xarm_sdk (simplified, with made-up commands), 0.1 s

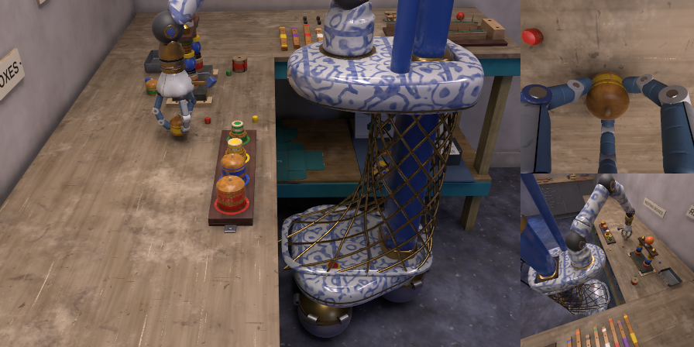R 509 259 882, -1 1 -100, 50 87 0, 40, tips 0 -27 145, 24 14 145, -25 15 145. Base. Camera 252 1452 1517, 4 -83 -55, -100 -3 -2
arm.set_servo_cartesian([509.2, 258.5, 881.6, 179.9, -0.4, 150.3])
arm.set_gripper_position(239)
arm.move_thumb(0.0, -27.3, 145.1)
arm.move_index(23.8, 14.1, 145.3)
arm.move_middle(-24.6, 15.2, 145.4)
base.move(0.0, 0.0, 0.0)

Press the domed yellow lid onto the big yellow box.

arm.set_servo_cartesian([476.4, 287.3, 905.3, 180.0, -0.5, 150.3])
arm.set_gripper_position(151)
arm.move_thumb(0.0, 8.4, 123.8)
arm.move_index(-18.8, -10.7, 110.1)
arm.move_middle(18.3, -10.4, 110.8)
base.move(0.0, -0.1, 0.0)
